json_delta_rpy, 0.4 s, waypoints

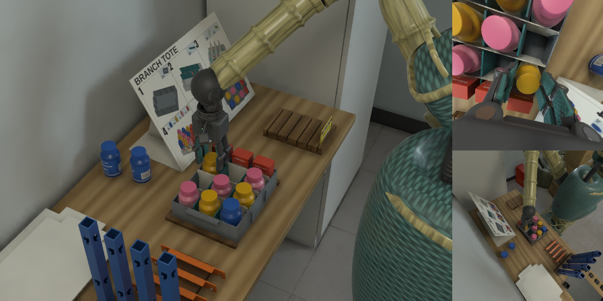R 620 93 105, -1 -1 -100, 97 23 -1, 49. Base. Camera -201 927 1187, 50 -54 -67, -74 -67 -1

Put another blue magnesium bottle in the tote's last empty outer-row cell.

{"arm": {"position": {"x": 4.2, "y": 1.4, "z": 24.4}, "rotation": {"roll": 0.0, "pitch": 0.0, "yaw": -2.0}}, "base": {"forward": 0.1, "left": 0.0, "turn_left": 0.0}}
